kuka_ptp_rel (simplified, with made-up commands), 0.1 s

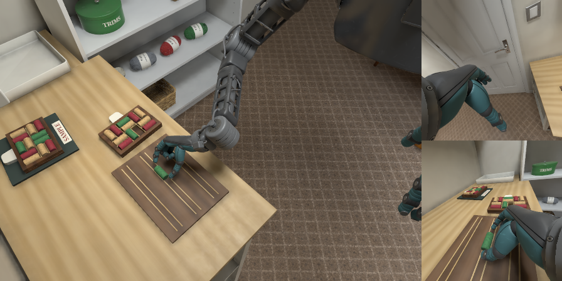R joints -2 35 -18 106 -22 -88 143, 497 -437 42, 64 -17 -75, -25 -97 0, 40, tips 15 8 125, 15 82 125, 6 43 74, -10 40 65. L joints 99 33 -71 114 67 -103 88, 493 54 454, 5 -11 -99, -98 -19 -3, 96, tips 15 12 123, 21 -106 124, 4 -106 125, -13 -107 122. Torso joints 507. Base. Camera 808 -76 817, -49 -30 -82, -52 85 -1

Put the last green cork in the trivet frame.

R: PTP_REL {A1 0.11, A2 -0.15, A3 -0.07, A4 -0.51, A5 -0.12, A6 0.35, A7 0.12}
R: GRIP(34.5)
R: SET_index({index_x 0.0, index_y -1.1, index_z 0.0})
